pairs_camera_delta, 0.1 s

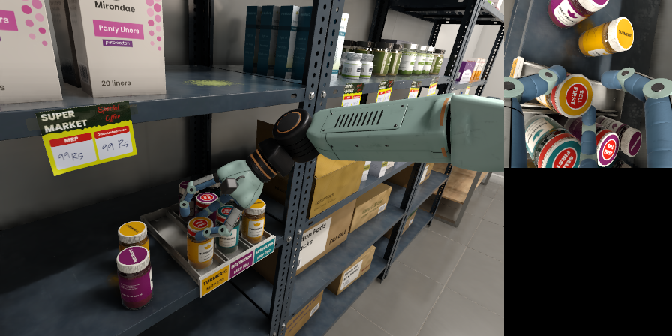R -108 99 553, -77 62 15, -44 -69 58, 47, tips 0 -35 147, 21 12 144, -30 19 147. Base. Camera 1295, 8 -91 -40

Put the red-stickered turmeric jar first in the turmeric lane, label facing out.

position x=+1 y=-2 z=-1 grip=+7 thumb thumb_x=+0 thumb_y=-4 thumb_z=+0 index index_x=+4 index_y=+2 index_z=+0 middle middle_x=-4 middle_y=+2 middle_z=+0 | base forward=+0 left=+0 turn_left=+0.0
